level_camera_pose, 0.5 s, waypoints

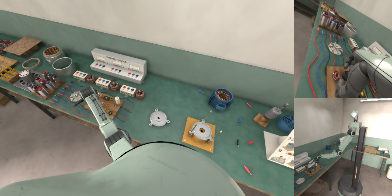R -413 810 540, -2 100 0, -53 -1 85, 25, tips 22 26 129, 23 87 131, 8 52 89, -13 48 80. Base. Head 19 54. Camera 848, 0 81 58, 100 0 0
R397702385498600500447499585025t500500500i500500500m500500500r500500500 B500500500 E500500

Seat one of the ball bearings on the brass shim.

R394711383497600501446498584025 E499500
